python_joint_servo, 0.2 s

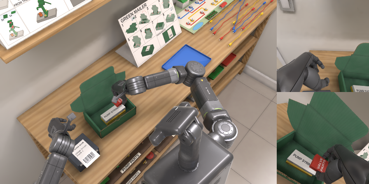R joints 97 29 -74 110 57 -96 72, 522 -64 933, -1 -1 -100, 100 3 -1, 25, tips 15 19 124, 15 74 126, 7 45 63, -10 43 56, -22 42 51. L joints 119 70 -95 124 69 -56 99, 519 207 1002, 24 -60 -76, -93 -38 0, 18, tips 15 -24 124, 15 -70 125, 6 -43 74, -10 -40 66, -21 -39 60. Torso joints 187. Base. Camera -100 368 2018, 44 -39 -81, -64 -76 2
right.servo_j([1.685, 0.513, -1.287, 1.920, 0.993, -1.670, 1.262])
right.gripper.move(0.025)
right.move_thumb(0.015, 0.019, 0.124)
right.move_index(0.015, 0.074, 0.126)
right.move_middle(0.007, 0.045, 0.063)
right.move_ring(-0.010, 0.043, 0.056)
right.move_little(-0.022, 0.042, 0.051)
left.servo_j([2.072, 1.226, -1.660, 2.164, 1.200, -0.981, 1.730])
left.gripper.move(0.018)
left.move_thumb(0.015, -0.024, 0.124)
left.move_index(0.015, -0.070, 0.125)
left.move_middle(0.006, -0.043, 0.074)
left.move_ring(-0.010, -0.040, 0.066)
left.move_little(-0.021, -0.039, 0.060)
torso.move(0.187)
base.move(0.000, 0.000, 0.000)

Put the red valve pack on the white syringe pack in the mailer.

right.servo_j([1.684, 0.393, -1.325, 1.853, 0.952, -1.692, 1.340])
right.gripper.move(0.010)
right.move_thumb(0.016, 0.031, 0.122)
right.move_index(0.016, 0.061, 0.124)
right.move_middle(0.007, 0.045, 0.062)
right.move_ring(-0.010, 0.043, 0.055)
right.move_little(-0.021, 0.042, 0.051)
left.servo_j([2.072, 1.226, -1.659, 2.166, 1.200, -0.981, 1.731])
left.move_little(-0.021, -0.039, 0.059)
